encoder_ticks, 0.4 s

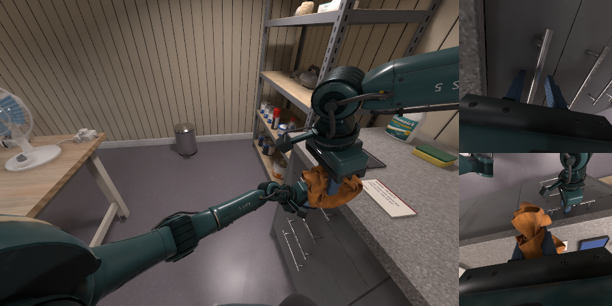R joints 131 15 -120 102 -65 80 -45, 430 -85 1025, 13 -24 -96, 89 46 0, 18. L joints 41 0 -48 58 -107 33 -140, 589 -133 795, 41 -81 -41, -19 36 -91, 36. Torso joints 357. Base. Head 20 36. Camera 112 30 1301, 76 28 -59, 34 -94 0
3534,2221,681,3208,1312,2957,1535,18,2513,2052,1504,2710,835,2419,460,36,357,0,0,2048,2276,2457

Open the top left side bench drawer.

3534,2221,681,3208,1312,2958,1535,17,2513,2052,1505,2710,835,2419,460,0,357,0,0,2048,2276,2457
